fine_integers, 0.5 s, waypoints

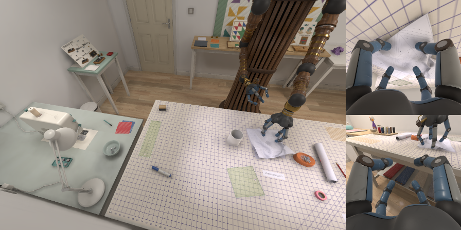R 455 -42 921, 85 51 -14, 28 -65 -70, 84, tips 0 -52 179, 52 0 179, 0 52 179, -52 0 179. L 841 -39 932, 32 -14 -94, -31 92 -24, 94, tips 0 56 178, 56 -1 179, 0 -57 179, -57 0 179. Base. Camera 1531 -564 1811, -62 -18 -76, -24 97 -4
45452,-4209,92058,-18895,2281,-13015,8420,0,-5200,17900,5160,-2,17908,-38,5180,17911,-5155,1,17886,84100,-3887,93187,-5053,27915,-2843,9378,0,5596,17831,5635,-66,17858,44,-5742,17874,-5719,-1,17884,0,0,0

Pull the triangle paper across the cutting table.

45503,-4191,92039,-18908,2286,-13014,8411,0,-5155,17897,5123,-2,17901,-38,5142,17905,-5085,1,17876,79650,1759,92703,-9133,26665,-2195,10087,0,6233,18025,6122,18,17951,44,-5776,17880,-5755,-1,17891,0,-10,1
